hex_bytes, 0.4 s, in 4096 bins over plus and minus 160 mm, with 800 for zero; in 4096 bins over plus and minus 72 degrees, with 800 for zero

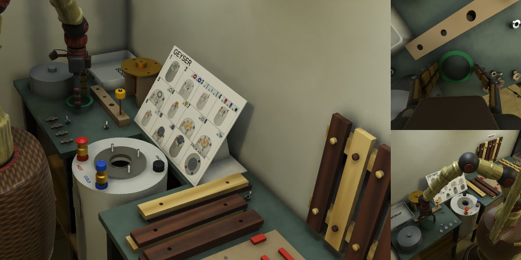R -352 951 1664, 0 100 0, 10 -1 -100, 95. Base. Camera 986, 4 54 84, 100 -7 0

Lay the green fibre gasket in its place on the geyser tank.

996BCE62E8047FC8214E5800800800
